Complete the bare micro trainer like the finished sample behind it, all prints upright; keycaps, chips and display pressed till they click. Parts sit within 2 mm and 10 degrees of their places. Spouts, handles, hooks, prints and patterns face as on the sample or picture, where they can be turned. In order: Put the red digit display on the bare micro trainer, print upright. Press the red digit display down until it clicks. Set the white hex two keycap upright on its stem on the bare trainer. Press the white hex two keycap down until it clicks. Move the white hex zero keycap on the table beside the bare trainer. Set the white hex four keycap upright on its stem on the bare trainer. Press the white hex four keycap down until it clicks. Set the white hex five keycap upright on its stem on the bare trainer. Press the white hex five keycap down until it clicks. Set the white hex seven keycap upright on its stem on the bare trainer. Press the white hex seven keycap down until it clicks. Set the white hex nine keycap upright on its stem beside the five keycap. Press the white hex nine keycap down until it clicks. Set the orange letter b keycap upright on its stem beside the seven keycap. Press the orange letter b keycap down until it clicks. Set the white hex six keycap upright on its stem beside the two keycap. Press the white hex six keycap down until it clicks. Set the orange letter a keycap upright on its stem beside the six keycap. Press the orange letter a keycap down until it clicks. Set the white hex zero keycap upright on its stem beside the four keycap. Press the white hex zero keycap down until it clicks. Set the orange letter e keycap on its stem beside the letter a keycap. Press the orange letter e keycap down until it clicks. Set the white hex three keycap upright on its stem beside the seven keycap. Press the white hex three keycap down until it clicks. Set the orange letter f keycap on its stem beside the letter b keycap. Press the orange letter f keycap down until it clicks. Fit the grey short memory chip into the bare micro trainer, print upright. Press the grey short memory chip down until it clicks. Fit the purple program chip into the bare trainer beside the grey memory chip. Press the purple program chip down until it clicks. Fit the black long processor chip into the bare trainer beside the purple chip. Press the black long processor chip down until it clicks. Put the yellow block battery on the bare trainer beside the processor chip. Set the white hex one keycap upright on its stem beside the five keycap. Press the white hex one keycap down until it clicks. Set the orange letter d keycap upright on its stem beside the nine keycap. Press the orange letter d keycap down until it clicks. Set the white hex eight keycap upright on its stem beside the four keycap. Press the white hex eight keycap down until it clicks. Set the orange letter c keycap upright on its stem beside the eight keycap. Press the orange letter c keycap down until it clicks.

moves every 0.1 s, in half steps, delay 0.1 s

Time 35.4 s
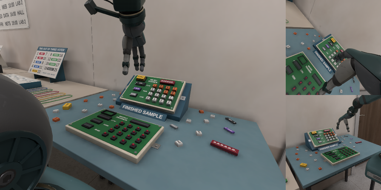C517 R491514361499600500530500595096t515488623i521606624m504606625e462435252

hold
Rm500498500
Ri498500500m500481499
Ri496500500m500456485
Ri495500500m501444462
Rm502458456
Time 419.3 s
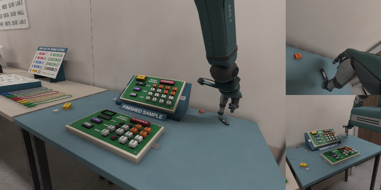C517 R591558386512599509582485555046t515504624i515584625m506544574e515444329

R495502506447436477500t500505500i499501500m500500501
R496506505463456485500t500501500i500500501m501500500
R496510503478472490500t500503500i500501500m500500501
hold
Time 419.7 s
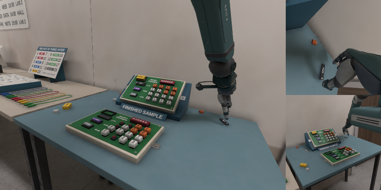C517 R590559386528595484553499585042t515507624i515584626m506543574e513445331

hold
R500500500500500500500
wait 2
R499502502498494495500
R497504501497488488500
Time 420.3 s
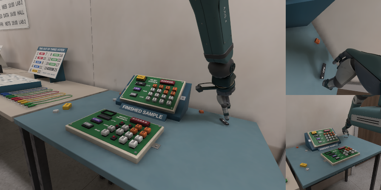C517 R590559386530594483550500587041t515508624i515585625m506543574e513446332

R493508501494478475500
R491512500490470464500
R487516498485462453500
R487520498482460445500
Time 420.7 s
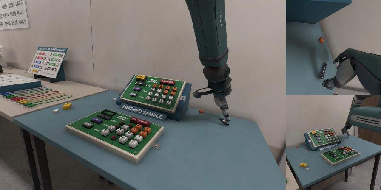C517 R590561387547587485536497593041t515508624i515585625m506543574e513446333

R487526498485468453500
R492526498489478468500
R497522501493490483500
R500516500497496492500
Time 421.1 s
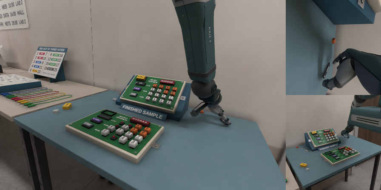C517 R589564387574567490514499599041t515508624i515585625m506543574e511452333

R500508500
hold
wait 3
R497500501t500504500i500494500
hold
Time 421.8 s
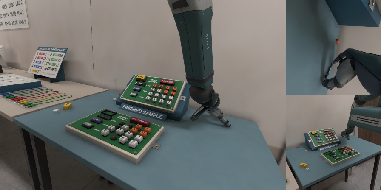C517 R589566387576564491512500599041t515508624i515585625m506543574e510455333

Rt500504500
R499500502501500503500t500504500i500495500
R502498501502504510500i500495500
R504496502503510521500t500504500i500495500
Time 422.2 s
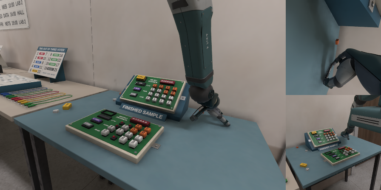C517 R589567387576565491512500599033t515513624i515578625m506543574e510455333

R506494501508522539500t501500500i500499500m500500499
R510494503514536553500i500501500
R513494502523552564500m500500498
R513496500530568567500t500502500i500499500
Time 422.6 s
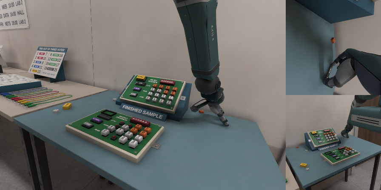C517 R589566387556581485527499596033t515513624i515577625m506544574e511452333

R513496495539580563500
R510498494545586555500i500498500
R506500492552588545500
R505502489556590536500
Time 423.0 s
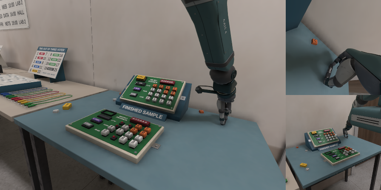C517 R590566387509599492572499569033t515513624i515577625m506544573e513455330

R502504486562586528500
R498506486567580519500
R495506487566568510500
R496508489560552504500
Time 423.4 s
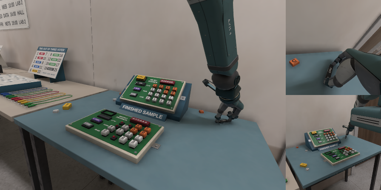C517 R590566386496594534599499515033t515513624i515577625m506544572e515453328

R495508491545534499500
R496506494530522497500
R499504497517510497500
hold
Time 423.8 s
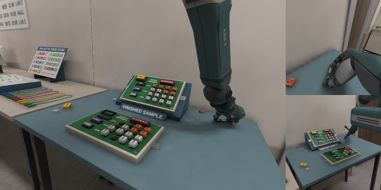C517 R589566386507579561599500488033t515513624i515578625m506544572e515455327

hold
Rt500501500
R497500501i500499500
R496498503t500499500i500501500
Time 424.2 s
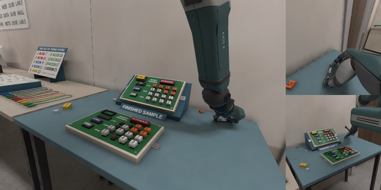C517 R589567386510575565599500485033t515513624i515577625m506544572e515455327

R499492502t500496500i500503500
R500484500t500494500i500505500
R500474500t500496500i500506500
R500470500t500499500m500500501
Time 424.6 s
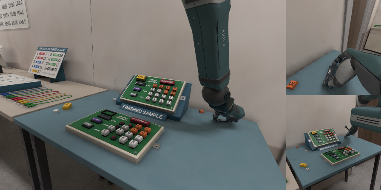C517 R589566386510575565599500485036t515511624i515579625m506544572e515453327

R500472500
R500482500
Rm500500501
R501498503
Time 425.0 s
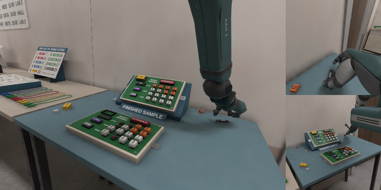C517 R589560386510575565599500485040t515509624i515584625m506543573e516448328

hold
hold
Rt500498500i500503500
Rt500491501i500510501
Rt500484500i500515500
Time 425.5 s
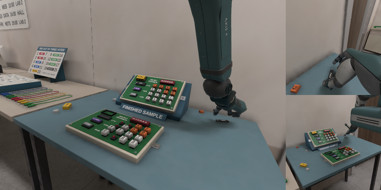C517 R589560386510575565599500485041t515509624i515585625m506543574e516448328

Rt500482498i500517498
hold
hold
hold
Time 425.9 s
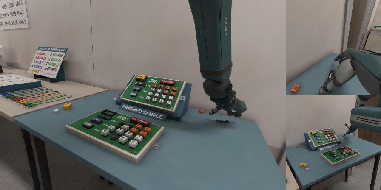C517 R589560386510575565599500485068t515490624i515604624m506543574e516448328

hold
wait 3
R500498500493494497500t500515502i500490502
R502498501486488493500t500517499i500489502
R503498504472478489500t500516496i500487500
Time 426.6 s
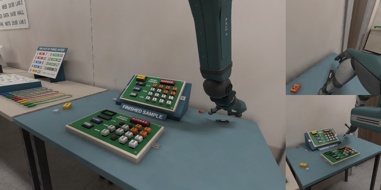C517 R589560386509576564599499487068t515491623i515603625m506543574e516448328

R502498505461466484500t500511490i500490494
R503496508449454478500t501511484i500490489
R502496510439444475500t501511487i501488483
R502496510435436473500t501512491i501489487
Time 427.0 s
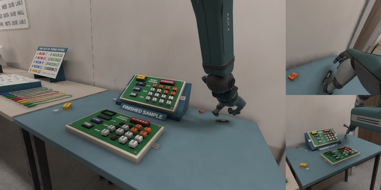C517 R589560386507587548599489506041t515509618i515587623m506543574e516446328

R499496511434432471500t501510497i501490493
R497498510436430472500t501506499i501491498
R497500510440432473500t500502500i500495500
R499504506449438478500i501497500
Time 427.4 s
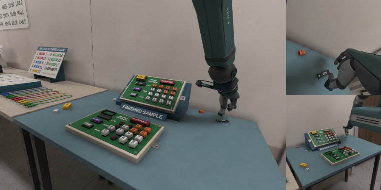C517 R590560386514599505578486560020t517523606i517572608m506543574e514445330

R500508504459450483500i500499500
R500516504475468488500t500502500i500499500
R499524502489486495500t500499500i500499500
R500518500t501501500
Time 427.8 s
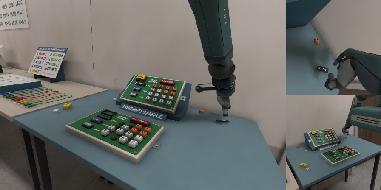C517 R591561387529594484551499586018t516524607i517569608m506543574e513448332

hold
hold
Rt500501500
hold
hold
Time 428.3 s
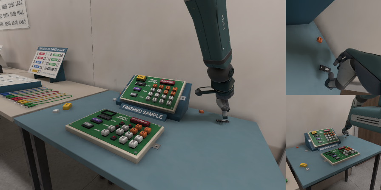C517 R591563387530594483550500587016t517525607i517568608m506543574e513451331

R500502500498494495500
R499502502497488488500
R497506501494478475500
R497508501490470464500
R496512500485462453500
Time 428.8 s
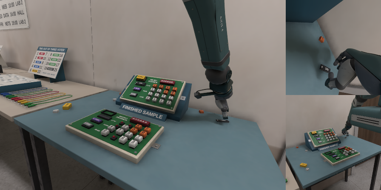C517 R591564387539591484542498591016t517525607i517568608m506543574e512451332

R495514502481460447500
R496520500483468452500
R497524501488478465500
R500522500493490481500
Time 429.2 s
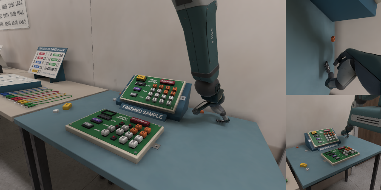C517 R591566387570570489517499599016t517525607i517568608m506543574e511455333

R500514500
R500506500
hold
hold
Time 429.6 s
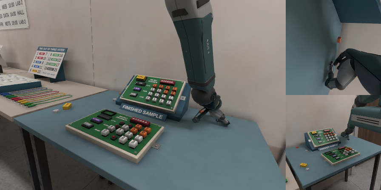C517 R591569387576564490512500599016t517525607i517568608m506543574e510460332

R500500500500500500500
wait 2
Rt500505500i500495500
R499502502
Ri500495500
Ri501495500
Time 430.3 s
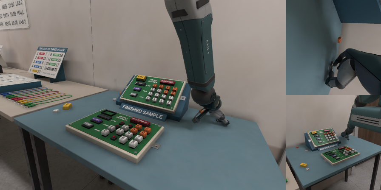C517 R591569388576564491512500599010t517529607i517565608m506543574e510460332

R500498500t500501500i500495500
Rt500497500i501495500
Ri501495500
Ri501495500
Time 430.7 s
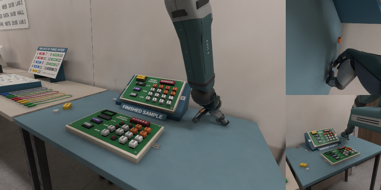C517 R591569388576564491512500599007t517529607i518559608m506543574e510460332

Ri500495500
Ri500495500
Rt500501499i500500499
Rm500500499
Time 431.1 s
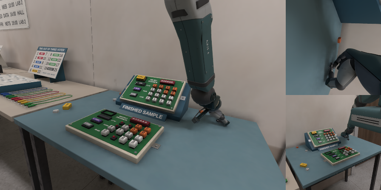C517 R591569388576564491512500599007t517527607i519555609m506543574e510460332

hold
Rt500501500i500499500
Ri500499500m500500499
hold
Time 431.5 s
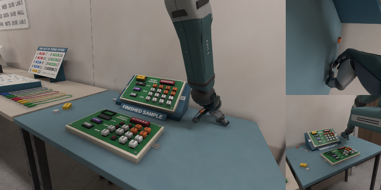C517 R591569388576564491512500599007t517528606i519556608m506543573e510460332

R500500500502502505500
R500500500502508514500
R503500499505516531500
R503500499511530547500
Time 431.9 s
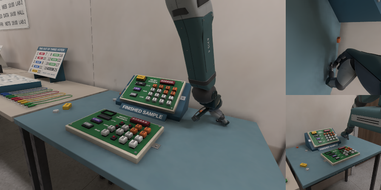C517 R591569387571569489516500599007t517528606i519556608m506544572e510460332

R503500499520546560500
R503500499528562567500
R503500499535574566500
R501500498542584560500
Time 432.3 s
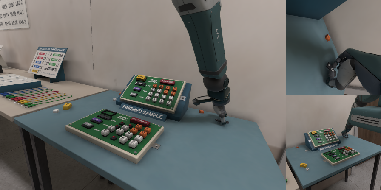C517 R590570387537591483543499590007t517528606i519556608m506544572e511459331

R501502498544582548500
R501502498544572534500
R501500498535556524500
R499500497526540515500
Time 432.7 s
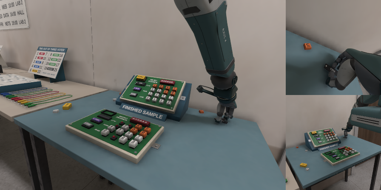C517 R589571388497600507587500549007t517528606i519556608m506544572e512461329

R500500500516522508500
R500500500508510502500
R500500500502502501500
hold
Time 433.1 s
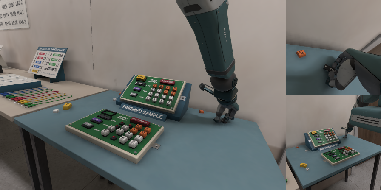C517 R589571388494598517594500535007t517528606i519556608m506543572e513460329

hold
hold
hold
Ri500499500
Rt500498500i500502500
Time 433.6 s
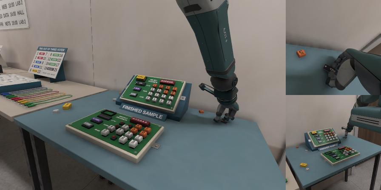C517 R589570388493598517594500535007t517528606i519556608m506543572e513460329

Rt499495501i499504500
Rt499496500
Rt500499500i499508500m500500501
Rt501504500
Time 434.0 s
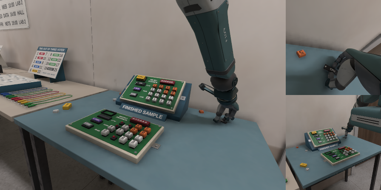C517 R589570388493598517593500536012t516524607i518559608m506543572e513460329

hold
R497500501m500500501
R495500502
R492500503t500501499
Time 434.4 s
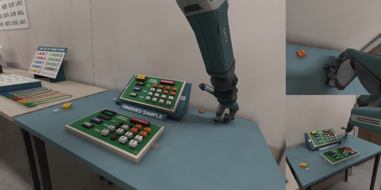C517 R589571388493598517593500536012t517528607i518565608m506543573e513460329

hold
hold
hold
R499500502491486496500t500504500i500495499
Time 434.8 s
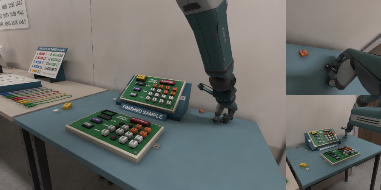C517 R587571388493598517593500536011t517529606i518566608m506543574e512459329

R499500502482474491500
R497500501486478493500t500504500i500495500
Ri500495500
R500500500502504501500t500502500i500495500
